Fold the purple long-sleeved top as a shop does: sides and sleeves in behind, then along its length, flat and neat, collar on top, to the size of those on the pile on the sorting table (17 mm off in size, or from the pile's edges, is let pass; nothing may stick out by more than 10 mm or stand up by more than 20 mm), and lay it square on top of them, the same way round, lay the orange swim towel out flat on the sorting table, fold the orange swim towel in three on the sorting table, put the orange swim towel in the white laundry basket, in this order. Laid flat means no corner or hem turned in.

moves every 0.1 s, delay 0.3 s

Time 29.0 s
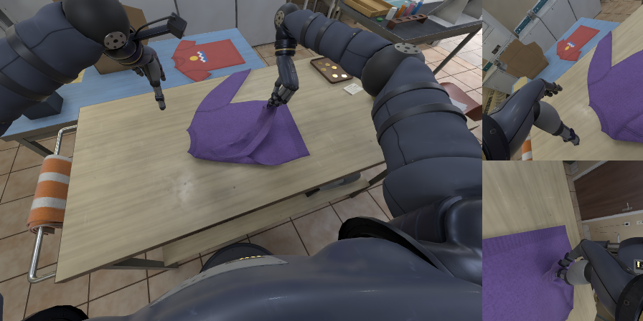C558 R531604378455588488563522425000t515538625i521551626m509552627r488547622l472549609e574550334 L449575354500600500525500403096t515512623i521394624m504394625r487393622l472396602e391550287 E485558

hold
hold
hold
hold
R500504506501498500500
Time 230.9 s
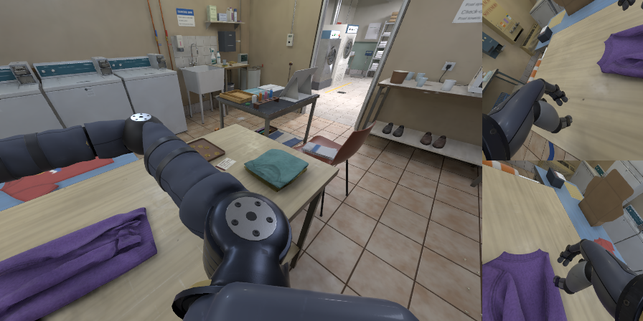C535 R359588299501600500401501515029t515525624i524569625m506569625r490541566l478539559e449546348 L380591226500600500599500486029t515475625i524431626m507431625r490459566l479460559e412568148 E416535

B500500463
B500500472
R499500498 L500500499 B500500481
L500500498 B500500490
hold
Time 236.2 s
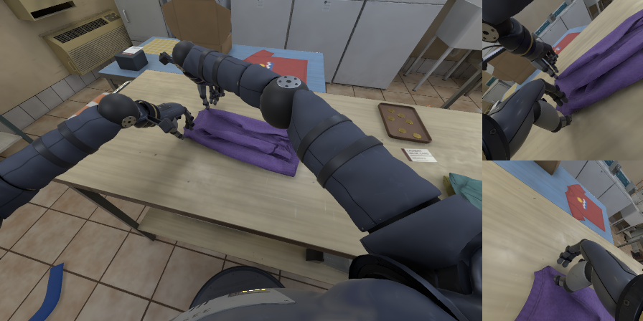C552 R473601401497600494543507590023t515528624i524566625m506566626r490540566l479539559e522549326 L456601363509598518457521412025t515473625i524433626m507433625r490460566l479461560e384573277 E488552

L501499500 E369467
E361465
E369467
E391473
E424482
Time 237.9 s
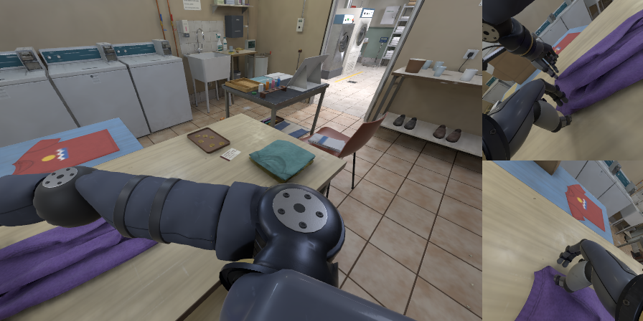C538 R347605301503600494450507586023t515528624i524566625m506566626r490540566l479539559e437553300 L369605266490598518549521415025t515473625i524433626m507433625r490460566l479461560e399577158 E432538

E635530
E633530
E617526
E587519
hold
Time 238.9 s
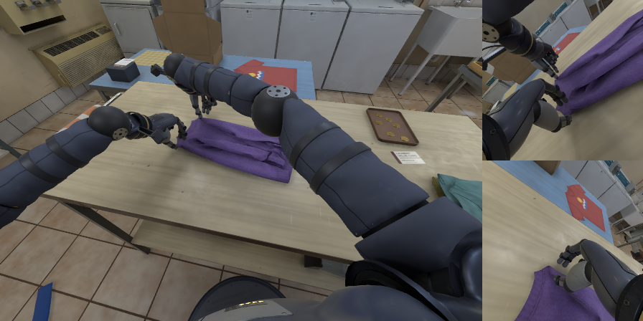C550 R466601400497600494540507592023t515528624i524566625m506566626r490540566l479539559e519550326 L451601361509598519461521410025t515473625i524433626m507433625r490460566l479461560e383574272 E486550

hold
R500502500 L500503500
R500505500 L500505500
R500509500 L500508500
R501510500 L500509499
R501509500 L501508499
R501506500 L500505500
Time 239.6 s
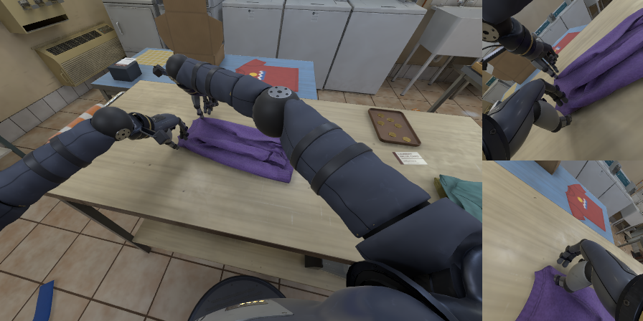C550 R467603400497600494540507591023t515528624i524566625m506566626r490540566l479539559e519550326 L451602361509598519460521411025t515473625i524433626m507433625r490460566l479461560e383574273 E486550

R500503500
L500501500
hold
hold
hold
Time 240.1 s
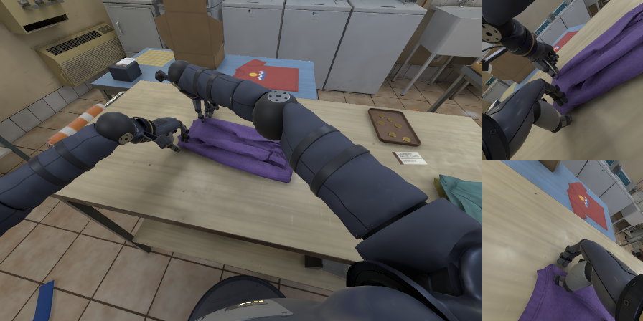C550 R467606400497600494540507591023t515528624i524566625m506566626r490540566l479539559e519552326 L451605361509598519460521411025t515473625i524433626m507433625r490460566l479461560e383576272 E486550

R500501500 L500502500
R500502500
R500503500 Lt499500499
hold
R500503500 L500502501
L500502501
Lt499501501
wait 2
Rm500500499
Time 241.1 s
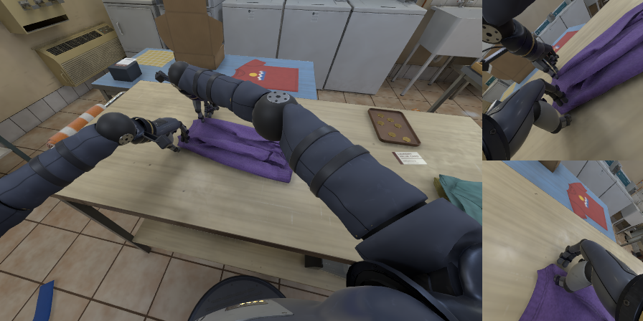C550 R467606400497600494540506591023t515528624i524566625m506566625r490540566l479539559e519553326 L451606361509598519460521411025t515473624i524433626m507433625r490460566l479461560e383576272 E486550

Rt500505500i500495500m500495500 Lt500496500i500506500m500505500
R499503499 L501502502
R499503498t500505500i500495500 L501502503t500495500i500506500m500505500
R499503497t500505500i500494500m500495500 L501502504t500496500i500506500m500505500
R498503497m500495500 L501502504t500496500i500506500m500505500
R498503497t500505500i500494500m500494500 Lt500496500i500506500m500505500
R498503497t500505500i500493500m500494500 L501501503t500496500i500507499m500505500
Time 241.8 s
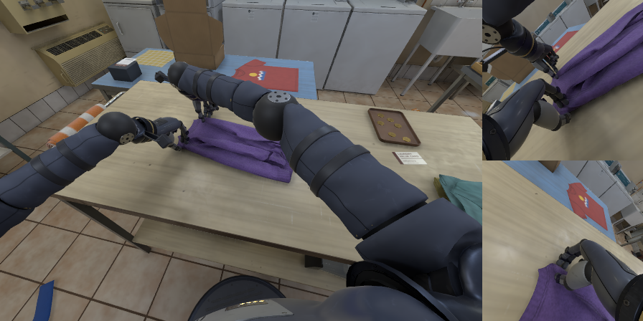C550 R467606400497600494540506591014t515532624i524562626m506561625r490540566l479539559e519553326 L451606361509598519460521411016t515469624i524439626m507438625r490460566l479461560e383576273 E486550

R498503497t500506499i500493499m500494499 L501502504t500496500i500507499m500505500
R498503497499500500500t500507500i500492499m500493499 L501502504t500495500i500506499m500505500
R498503497t500507499i499493498m500493499 L500502503t500495500i500505499m500505500
R498503497t500502499m500493499 L500502503t500493500m500506500
Rt500510497m499495497 Lt500496499i499504499m500507499
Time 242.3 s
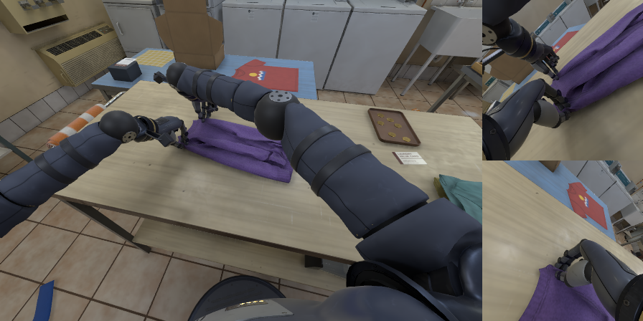C550 R466606398497600494540506591002t515537625i524553626m507554626r490540566l479539559e520553327 L452606363509598519460521411002t515464625i524448626m507446626r490460566l479461560e384576274 E486550

R499503500t501519494i497492497m498492495r500500498l500500498 Lt501487496i497505498m499506497r500500499l500499499
Rt503527490i496489496m498489493r500500497 L500503501t502478492i496510496m498510494r500500497l501500497
R500502500t503528489i496488495m499487493l501500497 L501503501t502471489i496512495m498512493
Rm499487493r500500497 Lt503472489r500500497l501499497
Rr500500497l501501498 Lr500500497l501500497
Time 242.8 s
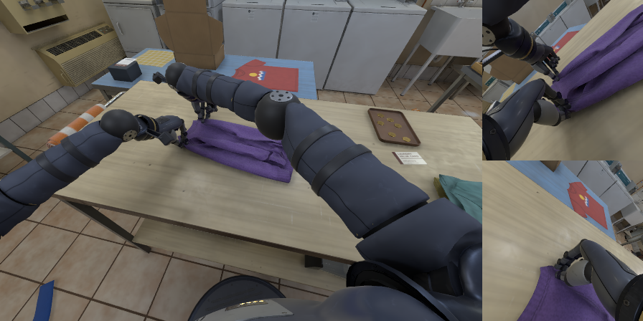C550 R466606398497600494540507591000t514537626i524551626m506553627r490540565l479540558e520553327 L452606364509598519460521411000t515464626i524450626m507449626r490460565l478461559e385576274 E486550

Rr500500497l500500498 Lt503472489l501500498
Rr500500497l500500498 Li494511495r500500497l500500498
R501500500r500500497l500500498 L501501500l500500498
R502496500l500501498 L502497500m496513493r500499497l500500498
R504491499i497487495r500501498l500501498 L504491499i496513494l500499498
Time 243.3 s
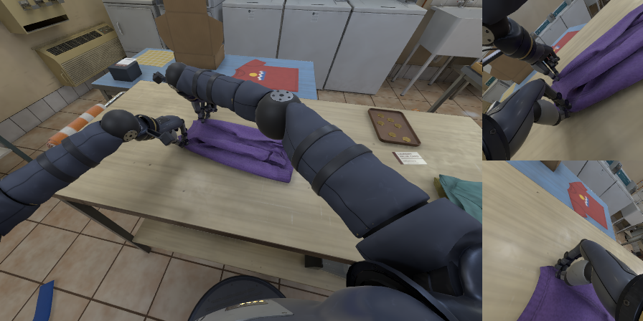C550 R466606397497600494540507591000t515537625i523551626m507553626r490540561l479540555e521552327 L452606364509598519460521411000t515463626i526452625m509450626r490460561l479461555e385576275 E486550

R505486498l500501498 L506486498501500501500
R507483497r500501498 L508484496r499499498l500499499
R509484496r499501499l500501499 L509484495i494509496l500499499
R510485496r499501499 L509485495r499499499
R511486495r499501499 L510487495r500498499l500499499
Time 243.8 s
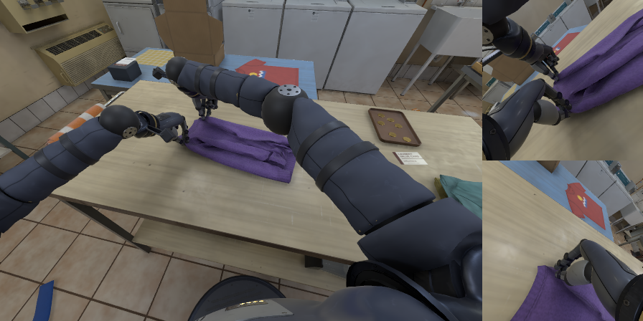C550 R467602397497600494540507591000t515537626i525550626m507553626r490541557l478541552e524550328 L454602363508598519460521411000t515463626i526453624m509450626r491459558l479460552e385575275 E486550

R510488495r500502499 L510489495i495511495
R509491496 L509491496
R506495498 L506495497
Li498513494
L500500500
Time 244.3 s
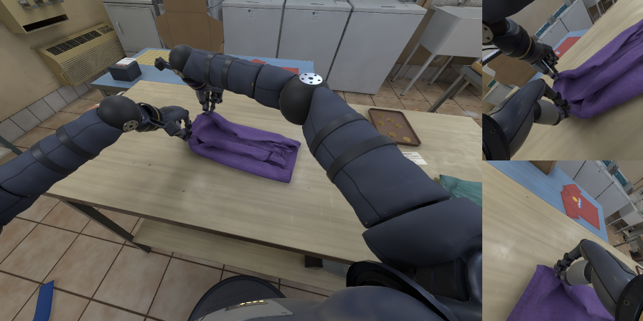C550 R473595394497600494540507591000t515537626i525550626m507553626r490543556l478542551e532547331 L459595360508598520460521411000t514463626i522451625m508450626r490457556l478458551e386572278 E486550

hold
hold
R501500500
hold
hold
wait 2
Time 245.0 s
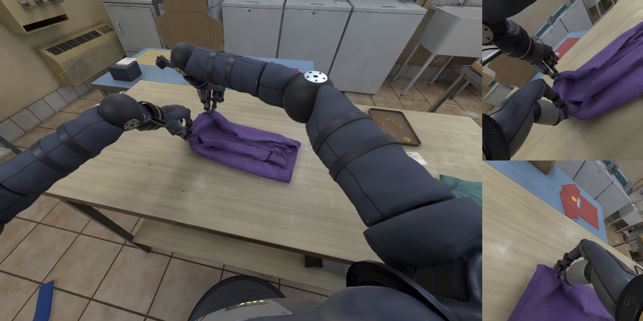C550 R474594394497600494540507591000t515537626i525550626m507553626r490543556l478542551e534546331 L460594360508598519460521411000t513464626i518451625m508451626r490457556l478458551e387572278 E486550

R503495498500501501500 L504496498
R507491496500501502500 L507491497500500501500
R511486495501500503500 L511486495501500502500
R514484494501499503500e524490504 L513483494502500503500
R515482494501500503500 L515482494502500503500
R515483493501500503500 L515483493501500504500
R514484493501500503500 L515484493501500504500
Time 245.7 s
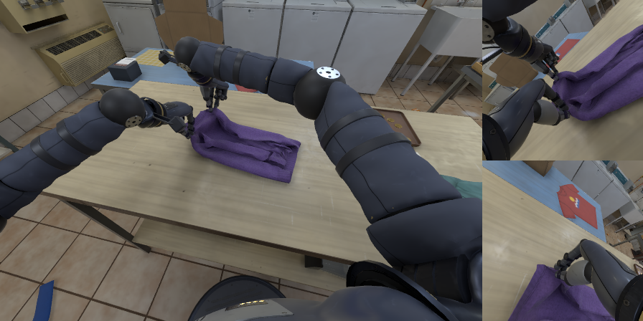C550 R477590392494600495541507591000t515537626i525550626m507553626r490543556l478542551e539545332 L463590358506598520460521411000t513464626i518451625m508451626r490457556l478458551e388571280 E486550

R514484493502500503500 L514484493501500503500
R515484493502500504500 L515484493501500503500
R517484493501500504500 L516484493502500504500
R518484493501500505500 L517484493502500505500
R518484493502500505500 L517484492502500505500e514483513
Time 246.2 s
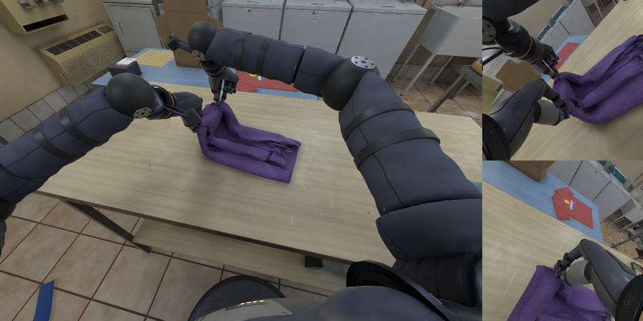C550 R484581389488599498540507591000t515537626i525550626m507553626r490543556l478542551e552540333 L471581355500597523459521411000t513464626i518451625m508451626r490457556l478458551e392566286 E486550

R517484492502500505500 L518485492502500505500e515482513
R517486492502500504500 L518486492502500505500
R518489492502500504500e528496494 L518489492502500505500
R519492492502500505500 L519492492502500505500
R520495491501500505500 L520495491502500505500
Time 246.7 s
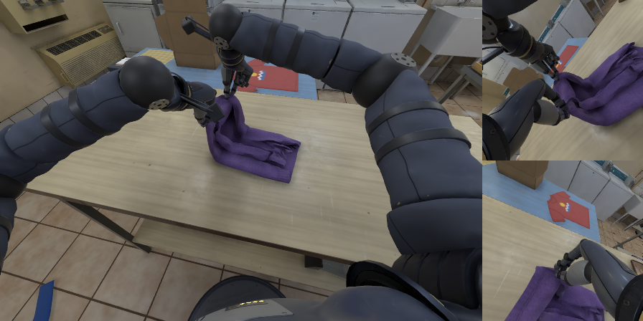C550 R493573385479598501540507592000t515537626i525550626m507553626r490543556l478542551e566539332 L479573351492596527457521412000t513464626i518451625m508451626r490457556l478458551e399558292 E486550

R520497491501500505500 L521497491502500505500
R521499491502500505500 L521498491502500505500
R521499491502500505500 L521499491502500505500
R518499492502500504500 L517499492502500504500
R512499494 L512499494
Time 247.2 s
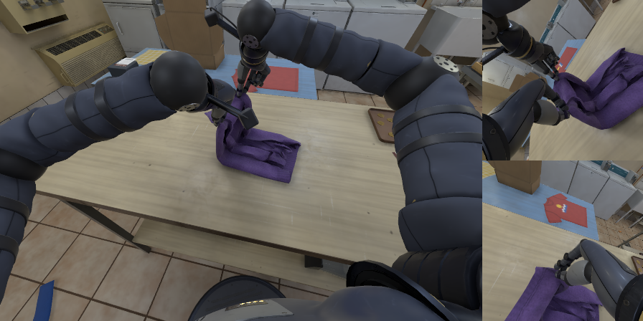C550 R502569381472596505539507592000t515537626i525550626m507553626r490543556l478542551e581539329 L488570347484594530455520413000t513464626i518451625m508451626r490457556l478458551e409552298 E486550

R505500497500499501500 L505499497500500501500
R500500499
hold
L500500500
hold
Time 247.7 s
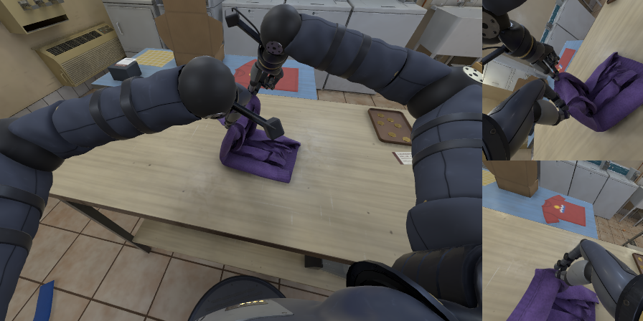C550 R510569378466594507538507592000t515537626i525550626m507553626r490543556l478542551e591541325 L496569344478592532454519413000t513464626i518451625m508451626r490457556l478458551e417550302 E486550

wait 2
R500500500501497499500 L500500499502503500500
R500500500502493498500 L500501499504507499500
R501500499502488497500 L500501498506511499500
R500500499503485496500 L500501498507514499500
R500500499503484496500 L500501498508515499500
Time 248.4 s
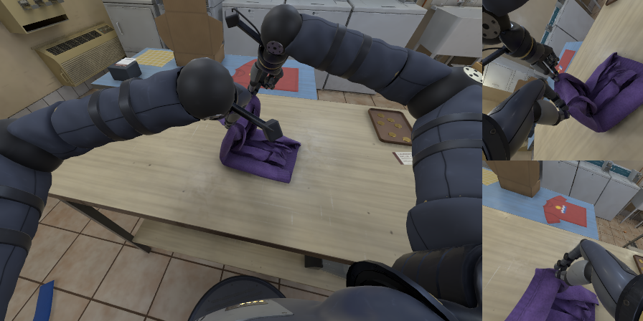C550 R510569378466594507535506593000t515537626i525550626m507553626r490543556l478542551e591541325 L496569344479592534452521415000t513464626i518451625m508451626r490457556l478458551e416550302 E486550

R500500499503484496500e509499495 L500501499508515498500
R501500498503484496500 L500502498508515498500
R501500498503484496500 L500501498508515498500
R501500498503484497500 L501501498507515500500
R501500499502484497500 L500501499507515501500e483502488
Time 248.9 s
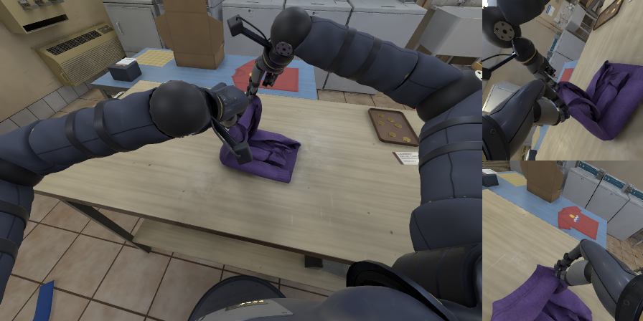C550 R510569377472596503509500600000t515537626i525550626m507553626r490543556l478542551e595542323 L497569344492586550433533434000t513465626i518451625m508451626r490457556l478458551e407555297 E486550

R502501499502483498500 L501502499507515503500
R502501499502483499500 L501502498507515505500
R503501499502484499500 L502502498507515506500
R503500498502484499500 L503501499507515505500
R503500498502483499500 L502502499507514505500
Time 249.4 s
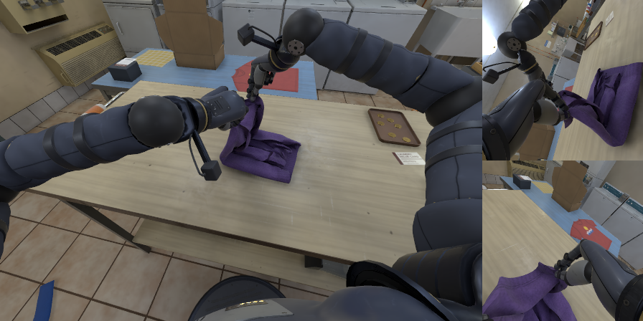C550 R511570376477597500478495597000t515537626i525550626m507552626r490543556l478542551e599543321 L498570343506579561417538459000t513465626i518451625m508452626r490457556l478458551e398558291 E486550

R502500498502483499500 L502501499507514505500
R502501498502483499500 L502501499507515506500
R503501498502483499500 L503502498507515506500
R503501499502484500500 L502502498506514506500
R503501499502484500500 L502502499506514506500
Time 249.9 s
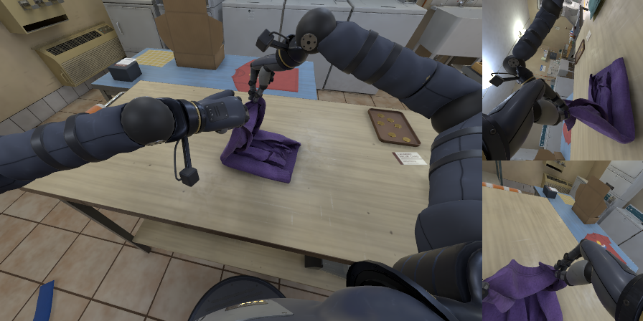C550 R512570375480598496449493586000t515537626i525550625m507552626r490543556l478542551e603546319 L499571343516571569406532488000t513465626i518451625m508452626r490457556l478458551e393556288 E486550

R503502498502483500500e501502499 L503501499506513508500e498490499
R503502499501483500500 L503502499506512510500e503475501
R503501499501483501500 L504502498505512511500
R503501498501483501500 L503501498506511511500
R504503498501483501500 L504503497505511511500
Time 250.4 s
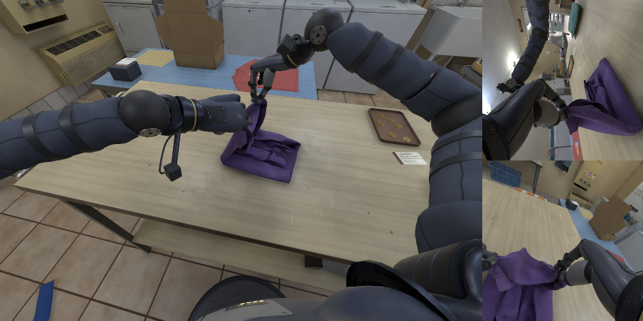C550 R514571374482598494426490566000t515537626i525549625m507552626r490543556l478542551e604548318 L501571342524565572403519515000t513465626i518451625m508452625r490457556l478458551e391549286 E486550

R504503498501483501500 L504503498505512511500
R504503499501483501500 L504503498506512512500
R504503499501483501500 L504503498506512512500
R504502498501483501500 L503502498506512511500
R504502498501484501500 L503502498505511510500
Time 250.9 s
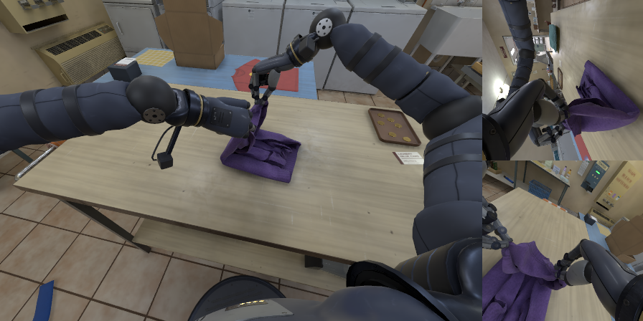C550 R516572374483598490409488540000t515537626i525549625m507552626r490543556l478542551e602551319 L503572341527563573407497537000t514465626i518451625m508452625r490457556l478458551e394538288 E486550

R503502499501487500500 L503502498504508509500
R502502499501491500500 L502502499503506507500
L501501499
hold
hold
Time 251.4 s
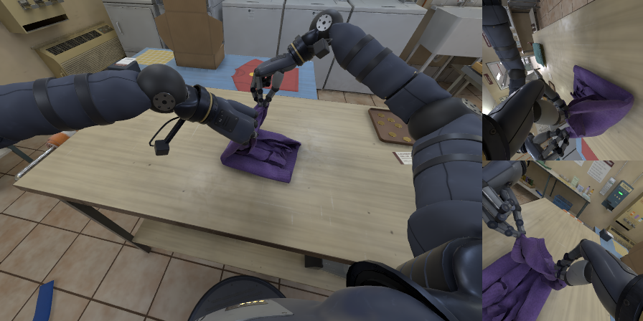C550 R518573373485598488402486513000t516537626i525549625m507552626r490543556l478542551e598553321 L505574340529561574418476552000t514465626i518451625m508452625r490457556l478458551e399536291 E486550

hold
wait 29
R500500500500499500500 L500500500500501500500
R501500500501496500500 L500500499501503503500
R501501500501493501500 L501501498503505506500
R503501499501490502500e495500503 L502501498504508509500
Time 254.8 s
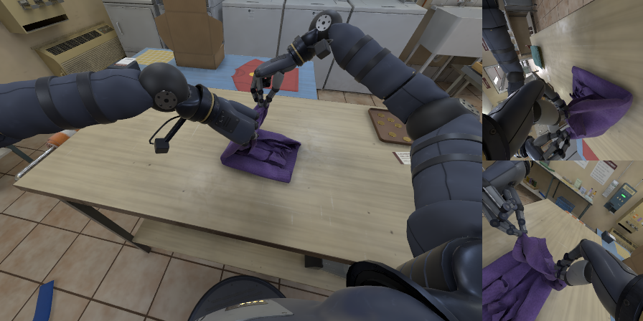C550 R518574373485598487402486511000t516537626i525549625m507552626r490543556l478542551e598554322 L505574340529561573419475553000t514465626i518451625m508452625r490457556l478458551e399536291 E486550

R504502499502487502500 L503502497504510511500
R504502499503485501500 L503502497504511511500
R503503499502485501500 L503503497505511512500
R503502500502486502500 L502502498505511512500
R503502499502486502500 L502503497505511512500
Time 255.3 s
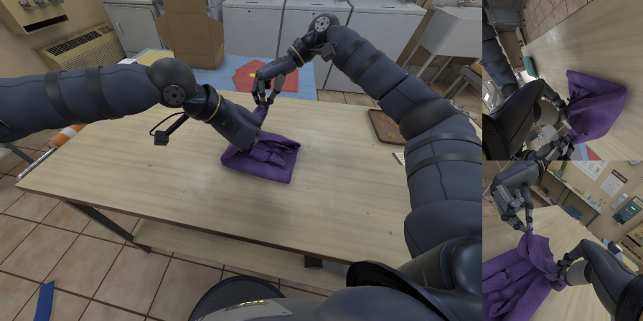C550 R519575372485598488402484494000t516537626i525549625m507552626r490543556l478542551e596555323 L506576339530561573431461561000t514465626i518451625m508452625r490457556l478458551e402535293 E486550

R503502499502486501500 L502503497505511512500
R503502499502485501500 L503502497505511512500e514488503
R503502500503485502500e489498505 L503502497505511512500i502513495
R503503499502485502500 L503502497505510512500
R504502499502486501500 L503502497505510512500
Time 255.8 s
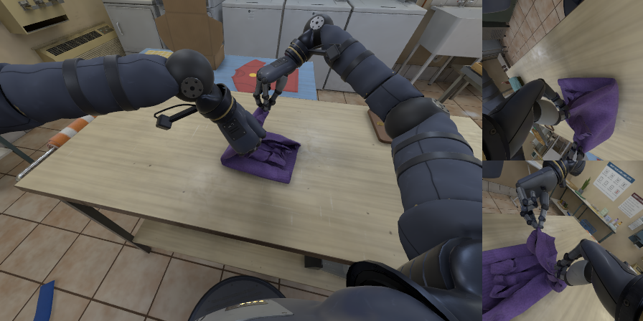C550 R521577372485598487407482467000t516537626i525549625m507552626r490543556l478542551e590556326 L507577338532561572456442568000t514465626i518451625m508452625r490457556l478458551e409531296 E486550

R504503499502486501500 L502503497505510512500
R504503500502486502500 L502503497505510512500
R503503499502485502500 L503502497505510513500
R504503499502485501500 L503502497505510513500
R504503499502486501500 L502503497505510512500
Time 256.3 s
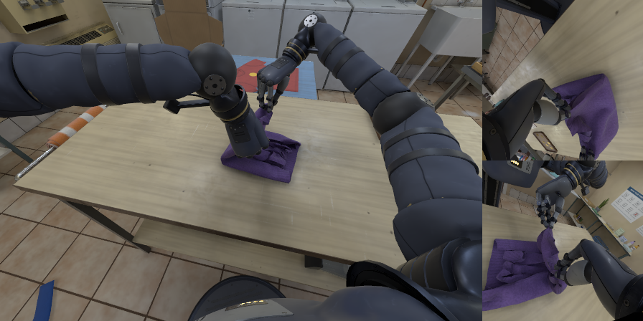C550 R523577372485598488420481443000t516537626i525549625m507552626r490543556l478542551e584555329 L508578337532561572483429568000t516465626i522453625m508452625r490457556l478458551e417525297 E486550

R503502500502489501500 L501503498504508509500
R501501500502493501500 L501501499503506506500
R500500500501496500500 L501500499502503503500
hold
R500500500
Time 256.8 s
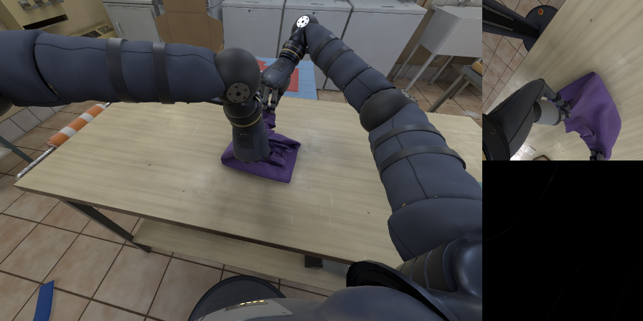C550 R525579372485598488436481425000t516537626i525549625m507552626r490543556l478542551e577554331 L510579335532562572510423562000t516465626i522453625m508452625r490457556l478458551e424521298 E486550

hold
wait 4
R502502499502501500500 L501502499500500501500
R505504499504501500500 L504504498
R508506500506501500500e517501495 L506507497500501501500e508498501
R509508500507502500500e519501494 L507508496501501502500e508497501
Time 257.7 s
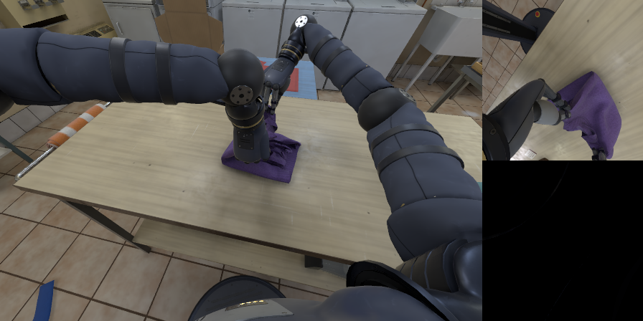C550 R525579372486598488438481424000t516537626i525549625m507552626r490543556l478542551e576554331 L510579335532561572512422561000t516465626i522453625m508452625r490457556l478458551e425520299 E486550

R508509498507502500500 L507509495501501502500
R508509497507502500500 L507509496
R507509498505501500500 L507510496500501501500
R507509498 L506510497
R506510497501500500500 L506510497501501501500
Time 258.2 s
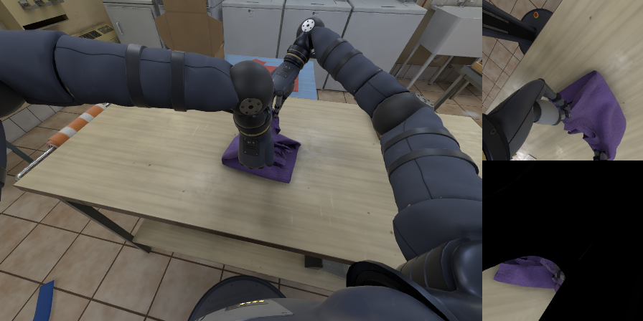C550 R528583372486599499436490424000t516537626i525549625m507552626r490543556l478542551e585555328 L513583334531562572515422560000t516465626i522453625m508452625r490457556l478458551e429520299 E486550

R507510497 L507510497
R507510497501500500500 L507509497500501501500
R507510497502501499500 L506509497500501501500e506509504
R505508497 L504508497500501501500e504513505
R503506498 L503506498e502512504
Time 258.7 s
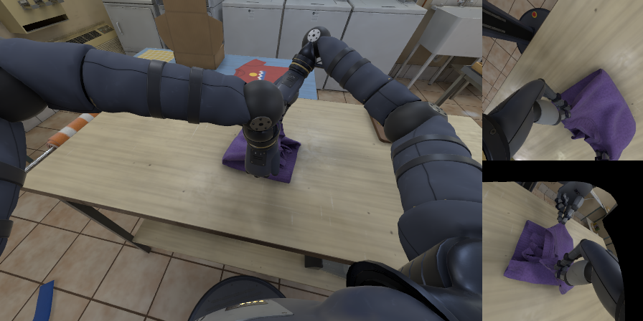C550 R532588371486599504435494424000t516537626i525549625m507552626r490543556l478542551e591558325 L516588332532562572517421560000t516464626i522453625m508452625r490457556l478458551e434522301 E486550

Le501506502
hold
hold
hold
hold
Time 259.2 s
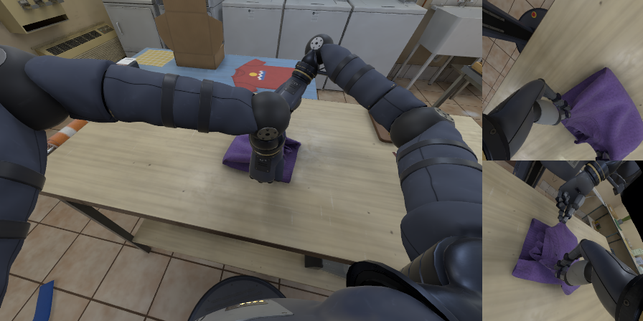C550 R534592370487599506434496425000t516537626i525549625m507552626r490543556l478542551e594560324 L519592331532562572518422560000t516464626i522453625m508452625r490457556l478458551e436526303 E486550

hold
R501502499 L501502499501501500500e501506502
R502503499500499500500 L502505498502501501500e501509503
R504506498 L503508497502501501500e503510503
R505507498500499500500 L504509497502501501500e504511503
R505507498 L505509497503501500500e504514504
R505507498500499500500 L505509497503501500500e504514504
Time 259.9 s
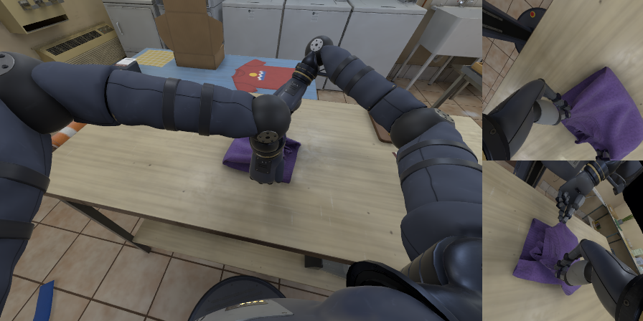C550 R535593369487599506435496424000t516537626i525549625m507552626r490543556l478542551e594560323 L519593331532561572519421558000t516464626i522453625m508452625r490457556l478458551e436529304 E486550

R504508498500498500500 L504510498502501501500e504512503
R504509498 L503510498502501501500e504512502
R504508498 L503510498503502501500e503513502
R504507498501499499500 L503510498e502513502
R503506498 L502508499502501500500e502512502
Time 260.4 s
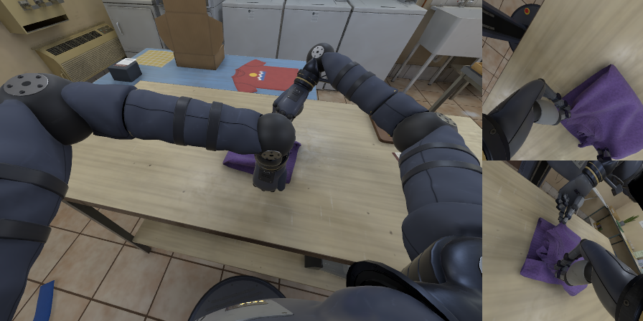C550 R537596369487599505436496423000t516537626i525549625m507552626r490543556l478542551e596562322 L521597330533558574521419555000t516464626i522453625m508452625r490457556l478458551e438535305 E486550

R502504498500499500500 L501506499502500500500e501513502
R501502499
hold
hold
hold
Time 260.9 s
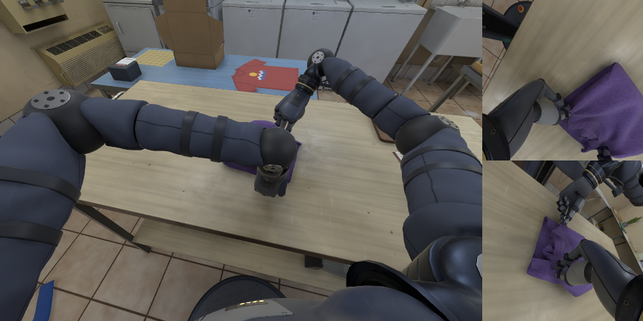C550 R539600368488599506438497422000t516537626i525549625m507552626r490543556l478542551e597563321 L523602329534556576523417551000t516464626i522453625m508452625r490457556l478458551e439542306 E486550

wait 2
R500500500
hold
R501500500500500499500
R502500500499500498500
R503500500498501496500
R503500500498501495500
R503500500499500496500
hold
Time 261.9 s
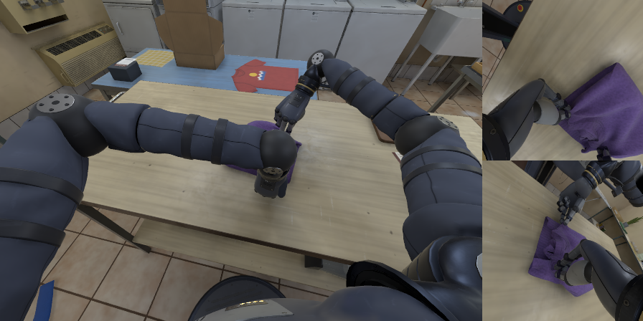C550 R540601368488599505438497422000t516537626i525549625m507552626r490543556l478542551e597563321 L523603329533555576523417551000t516464626i522453625m508452625r490457556l478458551e439543306 E486550

hold
hold
hold
R500499500t502527490i496490496 Lt502472489i498510496m497509495e500504500
R500499500499500500500t501517494i498498499m499495497r500498502l501499502e499499501 L500499499t501481493i500502499m498502497r500502502l500501501e499509501
R500499501t500503498i500507500m500505499r500498504l501497504e499497501 Lt500496497i501490502m500491500r500501503l501502506e499511502
